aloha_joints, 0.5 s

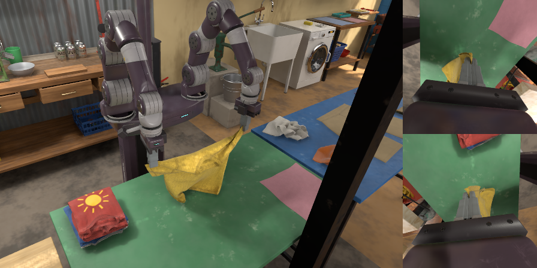R joints 5 -1 34 103 0 42 -85, 386 -217 1088, 1 0 -100, -98 17 -1, 3. L joints 4 11 13 117 0 39 -82, 387 211 1091, 0 0 -100, 98 19 1, 3. Torso joints 792. Base. Camera 1072 -572 1709, -65 53 -55, 60 80 6
[0.065, 0.198, 0.219, 2.041, -0.005, 0.678, -1.437, 0.03, 0.089, -0.009, 0.599, 1.805, 0.004, 0.739, -1.487, 0.03, 0.792, 0.000, 0.000, 0.000]

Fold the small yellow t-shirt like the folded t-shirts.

[0.065, 0.200, 0.214, 2.031, -0.005, 0.689, -1.457, 0.00, 0.089, -0.008, 0.594, 1.801, 0.004, 0.748, -1.489, 0.00, 0.792, 0.000, 0.000, 0.000]
